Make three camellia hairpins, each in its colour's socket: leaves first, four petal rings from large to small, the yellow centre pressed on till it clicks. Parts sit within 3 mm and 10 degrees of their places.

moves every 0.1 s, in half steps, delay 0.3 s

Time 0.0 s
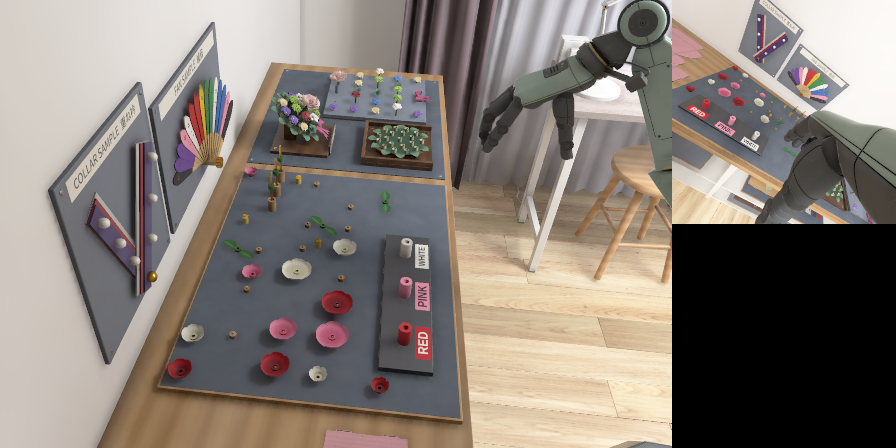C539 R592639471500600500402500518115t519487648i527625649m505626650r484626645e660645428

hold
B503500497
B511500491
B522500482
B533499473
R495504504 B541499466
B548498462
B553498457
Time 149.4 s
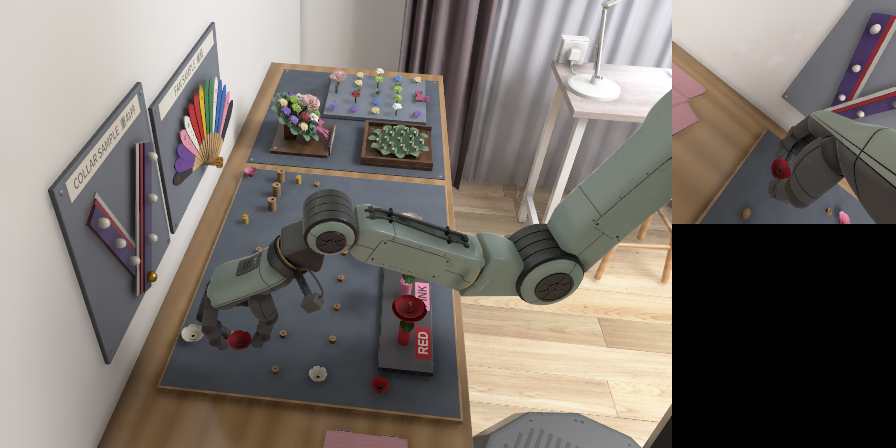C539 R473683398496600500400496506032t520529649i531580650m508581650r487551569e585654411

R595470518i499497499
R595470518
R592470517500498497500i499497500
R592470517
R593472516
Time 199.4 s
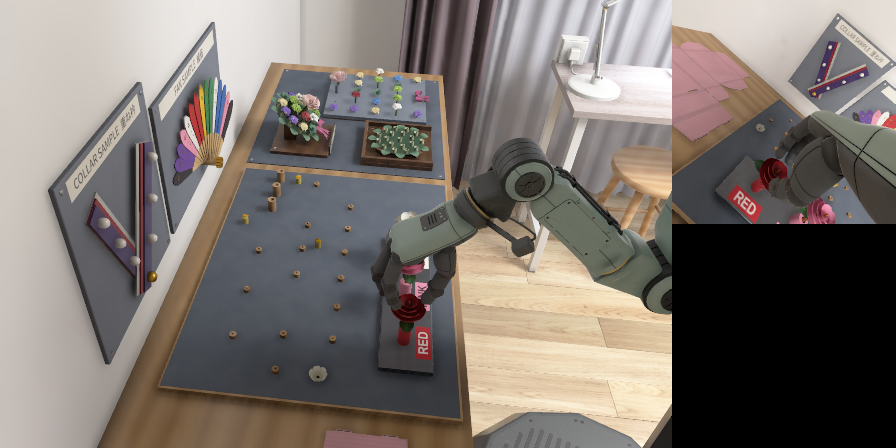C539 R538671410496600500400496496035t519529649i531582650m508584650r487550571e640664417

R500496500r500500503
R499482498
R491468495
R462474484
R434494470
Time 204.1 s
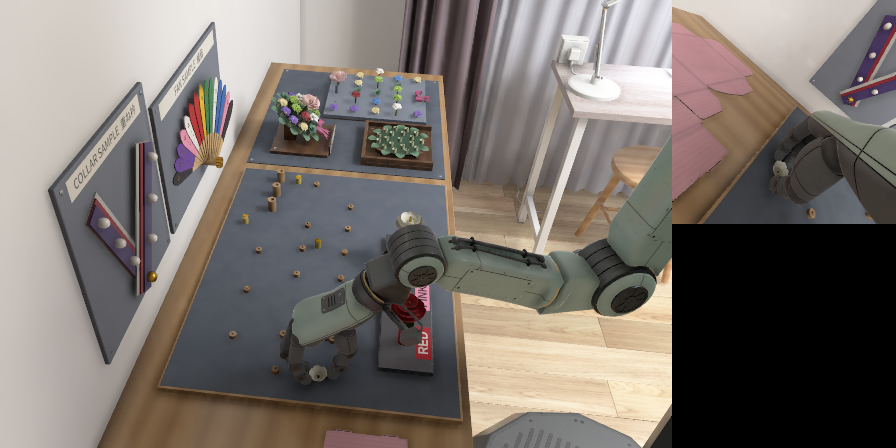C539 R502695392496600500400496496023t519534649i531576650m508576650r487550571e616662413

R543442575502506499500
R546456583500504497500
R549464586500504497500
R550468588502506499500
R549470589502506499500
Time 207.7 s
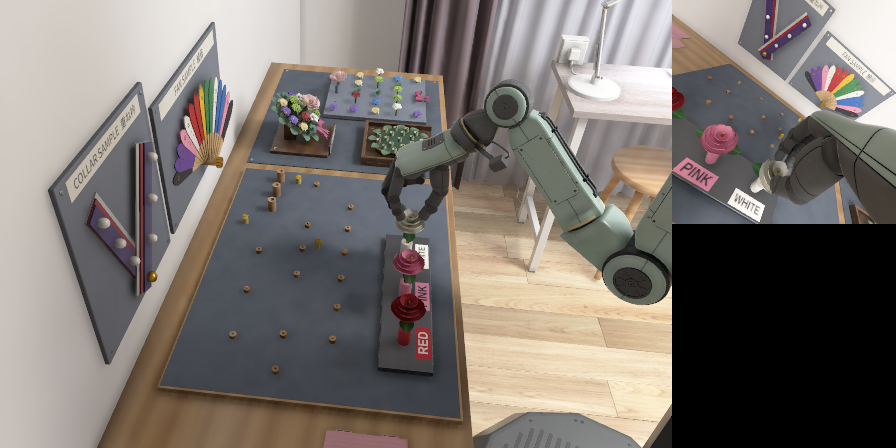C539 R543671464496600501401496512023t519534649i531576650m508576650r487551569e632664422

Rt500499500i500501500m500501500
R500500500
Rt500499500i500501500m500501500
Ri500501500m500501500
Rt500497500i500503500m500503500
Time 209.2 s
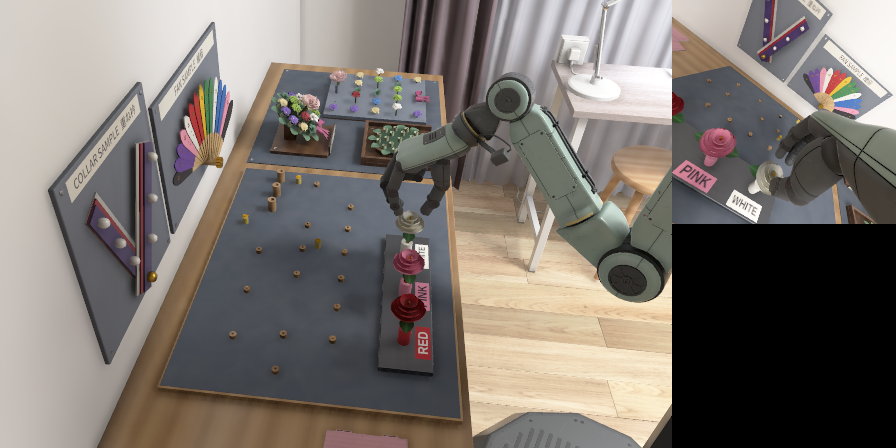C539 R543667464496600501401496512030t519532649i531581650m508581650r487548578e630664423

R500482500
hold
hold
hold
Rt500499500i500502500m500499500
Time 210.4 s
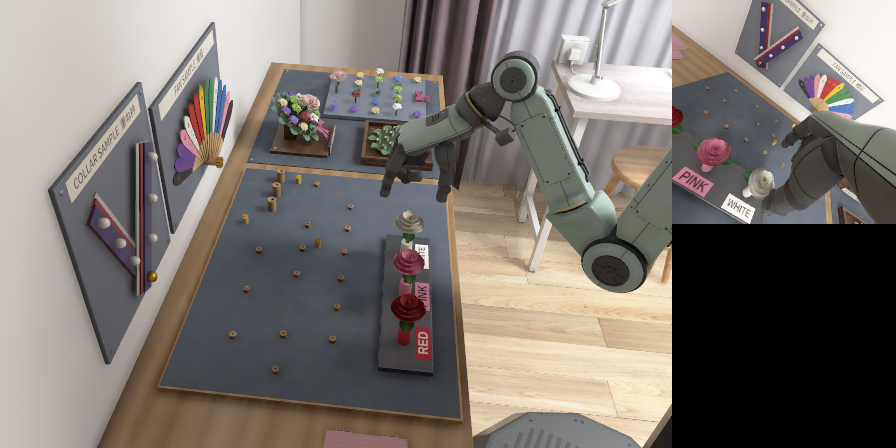C539 R543659464496600501401496512065t519501650i525616652m507554612r487548580e625663427

hold
R488504504t501507501i500497501
R466512509499502498500t500510501i500493501
R443520514t500512501i500490501
R422528520t500511500i500490500
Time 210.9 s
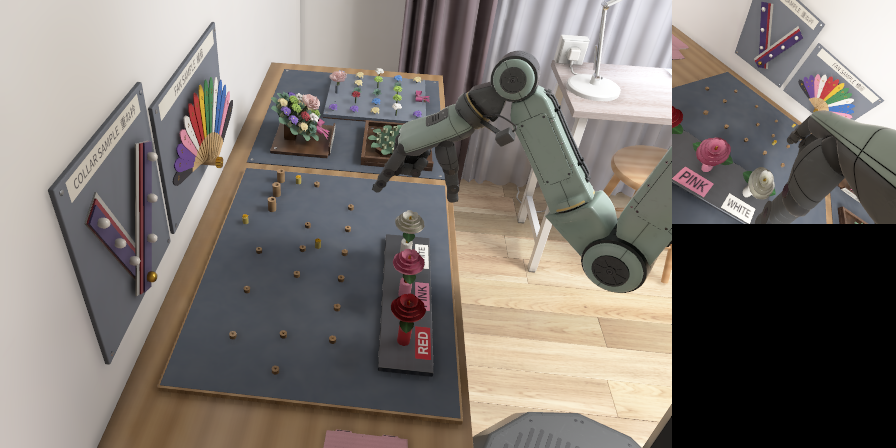C539 R543659465496600501401496512082t520488647i520625649m508553590r487548580e625663427

R410534524500502500500t500511500i500491500
R407536524502504499500t500510499i500490500
R409542523t500510495i500490498
R414552523500502500500t501511487i500489492
R426564519500502500500t502511482i501490487
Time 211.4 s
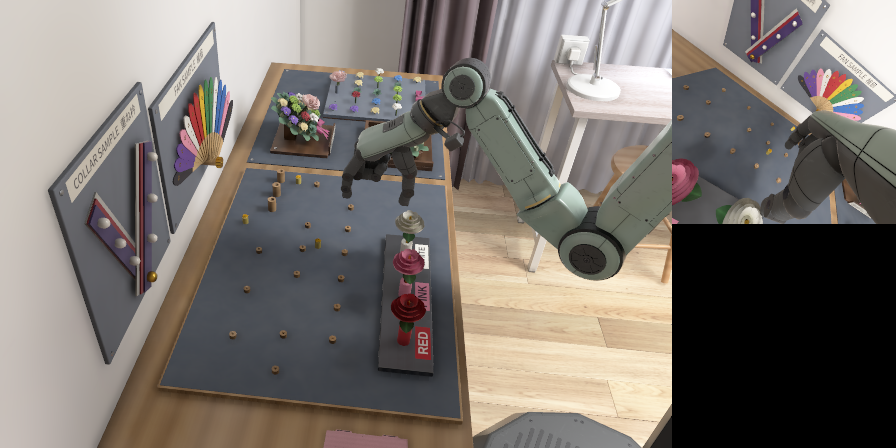C539 R524666469498600500401499514056t520506649i520609650m508553590r487548580e616661432

R441574515501504502500t501506487i502491484
R460572511t501506493i502492489
R479564506501502502500t500507497i501491494
R491550502t500510498i501490498
R497534500i501490500
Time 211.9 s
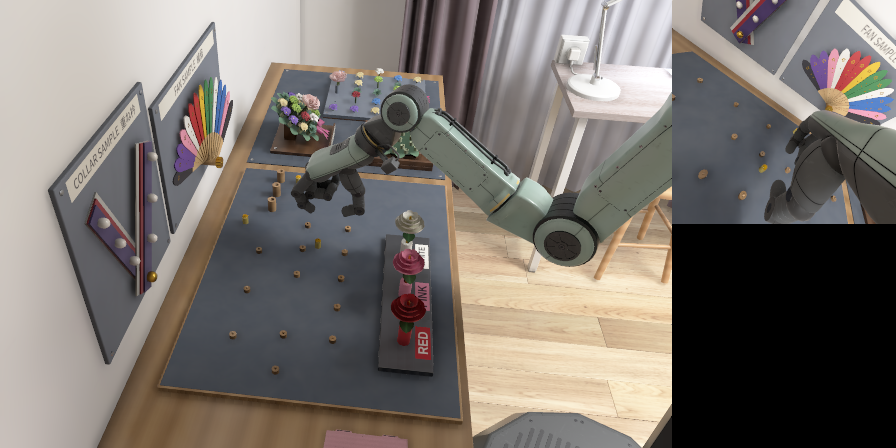C539 R504683475500600499401501516031t522522631i522591634m508553590r487548580e605657436

R500518500i501495500
Rt501505500i501496500
Rt500497500i500498499
Rt500499499i500495498m500500496r500500497
Rt500499500i500499500m500499500r500501500
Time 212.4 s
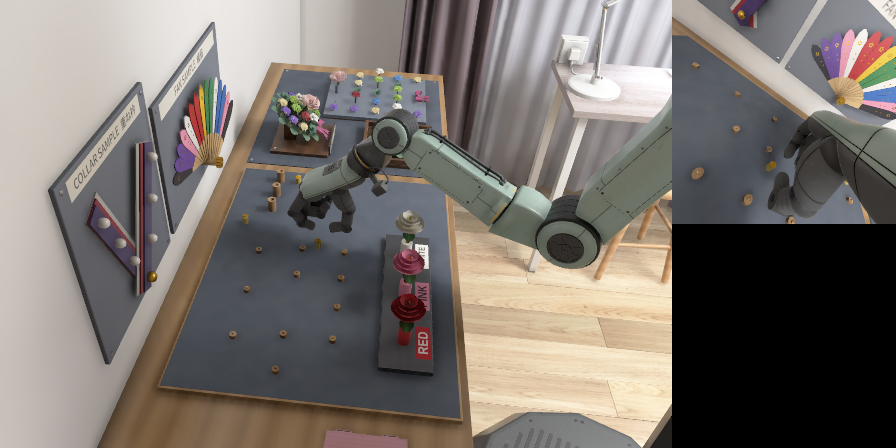C539 R502693475500600500401500517014t522533628i523578631m508553589r487548580e606657435

R500500500t500503501m500500501r500500501
Rt500504501
Rt500501500i500499500
Rt500502499i500496499m500500497r500500497
R498504497t500499500i499500500m500500501r500501500
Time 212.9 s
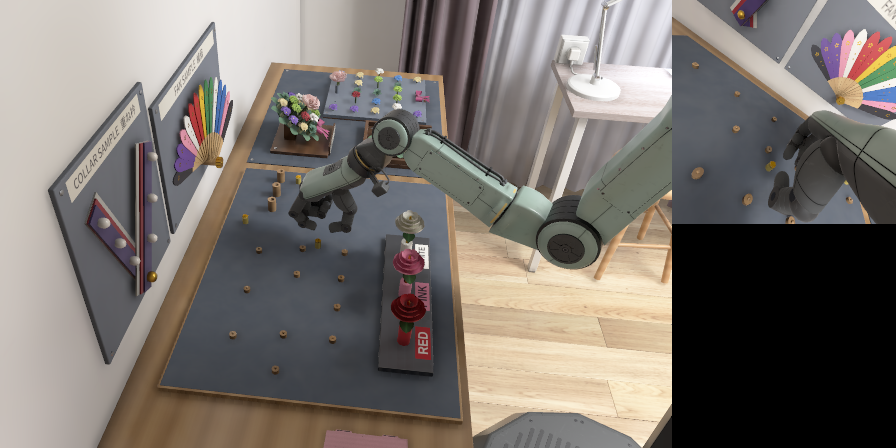C539 R502693475500600500401500517011t522534629i524576630m508552589r487548579e606657435

R490512490t500501500i500501500m500500501r500500501
R489522489
R492528493
R498528497
R500520500
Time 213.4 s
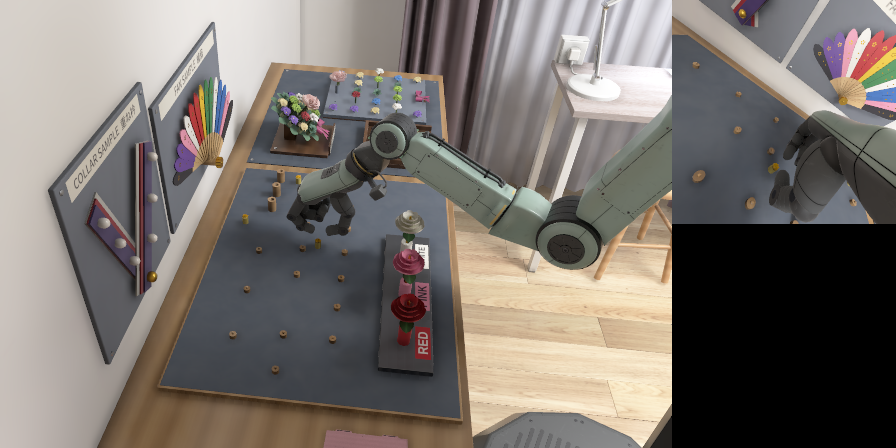C539 R500695474500600500401500517009t522536629i524576630m508552589r487548580e605657435

R500512500
hold
hold
hold
Rt500503500i500497500
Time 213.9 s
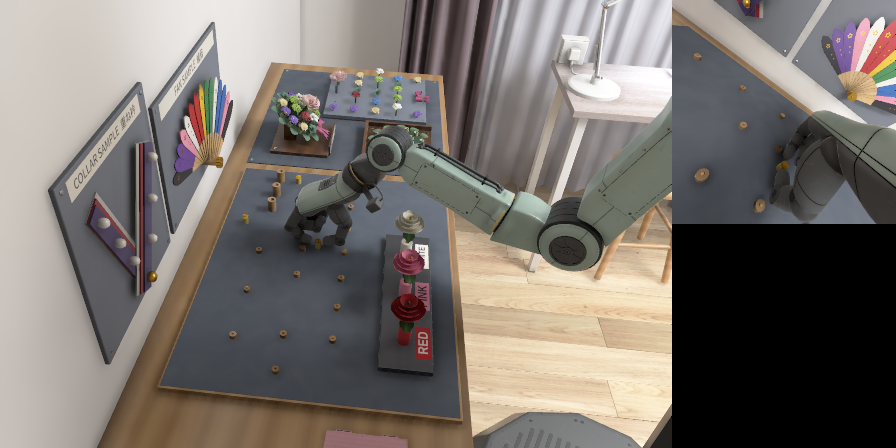C539 R500701473500600500401500517009t522536629i524576630m508552589r487548580e606657434

Rt500505500i500496500
Rt500504500i500496500
Ri500495500
Rt500501500i500495500
Rt500502500i501495500
Rt500499499i500500499
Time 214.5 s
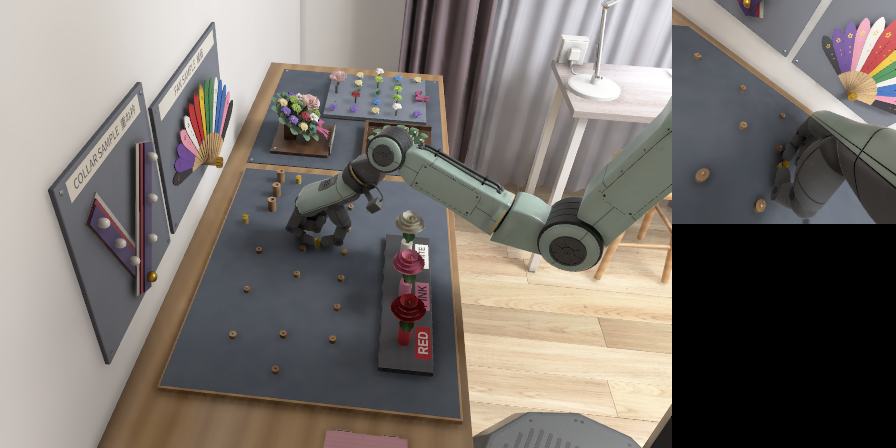C539 R500701473500600500401500517003t522540629i524572630m508552589r487548580e606658434

Rt500502498i500499498m500500498r500500498
Rt501504498i501497498m500500496r500500496
hold
Rt501504499i501496499m500500496r500500496
Ri500496499m500500496r500500497
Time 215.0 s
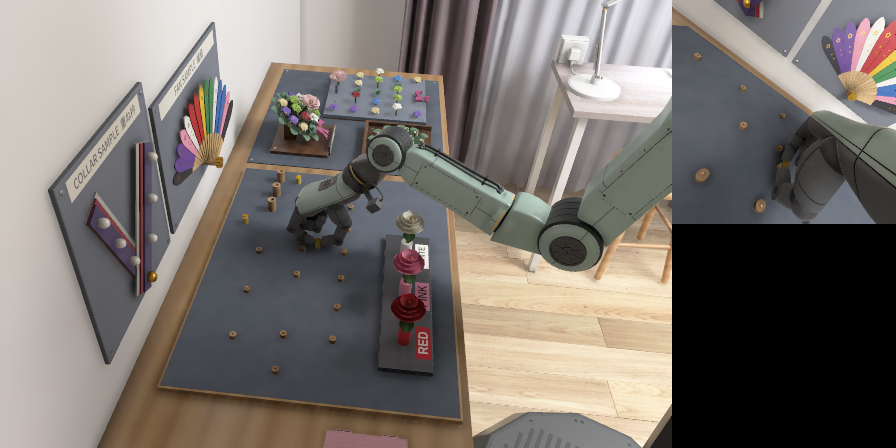C539 R500701473500600500401500517001t522541628i524569630m508553588r487548579e606658434

Rt501504499m500500496r500500497
Ri501495498m500500496r500500497
Rt501505498i501495498m500500496r500501497
R502488499m500500496r500501497
R503466498
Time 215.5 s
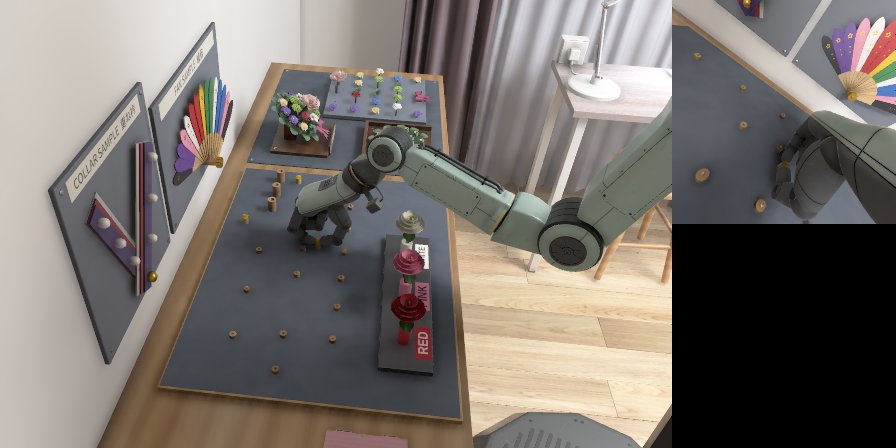C539 R500701473500600500401500517000t522542628i524568630m508553582r487548573e606658434

R512444483m500501498r500501497
R522430460500498500500
R535432440499496498500
R545442424499496498500m500501499r499502499
R550452418
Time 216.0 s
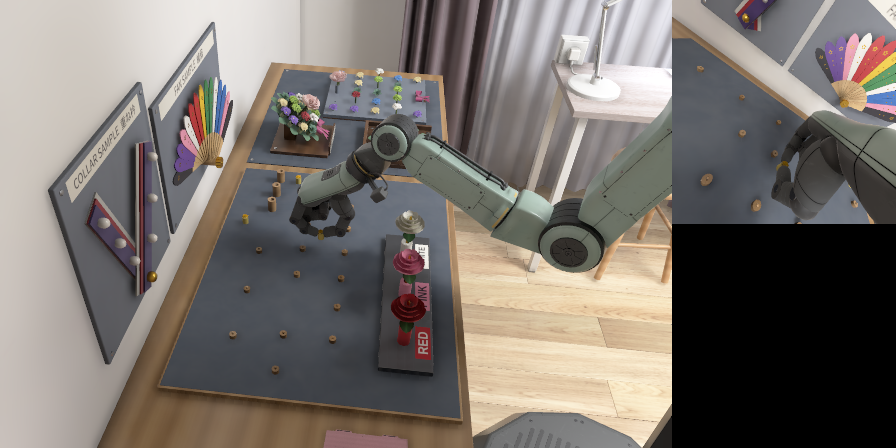C539 R502692470499600500401499517000t522542628i525568630m508553577r487550569e606658433

R551462415499496498500
R551468412
R553470411499496498500
R553470411499496498500
R553470411
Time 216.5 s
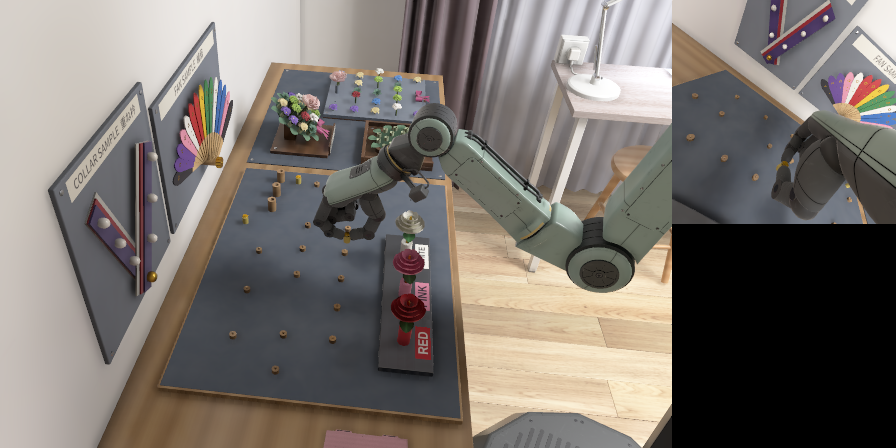C539 R514677449499600500401499514000t522542628i525568630m508554576r486552567e615661426

R553472411498496497500
R552474414
R547480420499496498500
R541490433
R529502450
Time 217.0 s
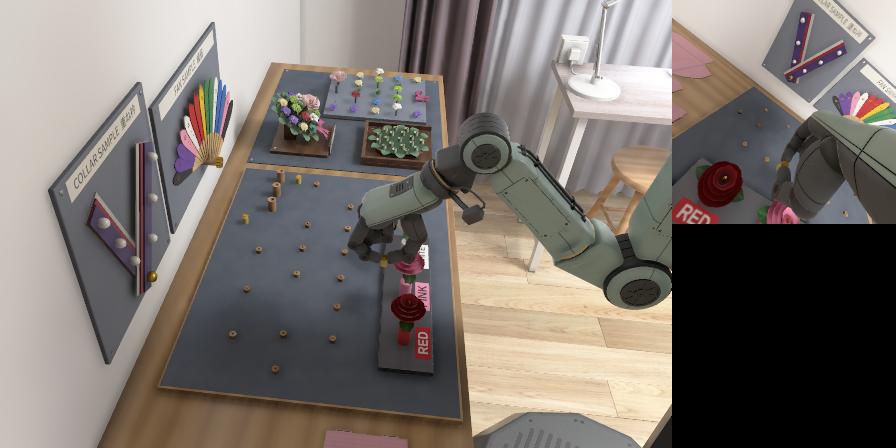C539 R529669425499600500401499511000t522542628i525568630m508554576r486552567e627663419

R518512471499498498500
R507510487499498498500
R504506495
hold
hold
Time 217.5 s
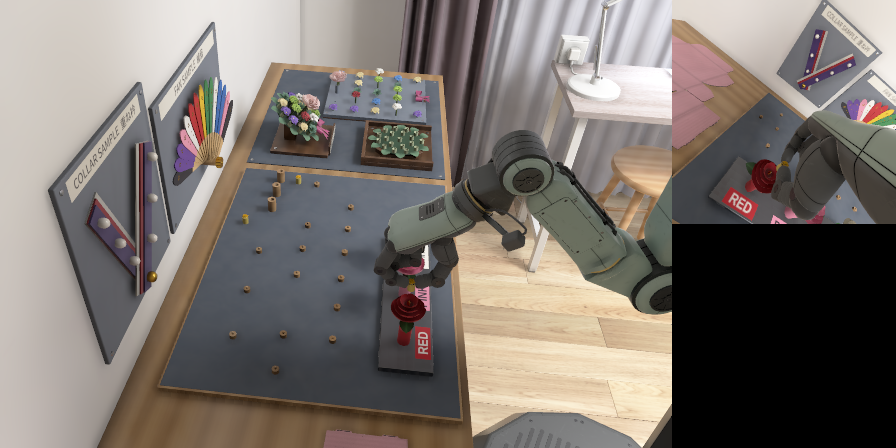C539 R537668411499600500400499509000t522542628i525568630m508554576r486552567e635664417

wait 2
R499504498
R498510497
R499516498
R500518500
R498516501
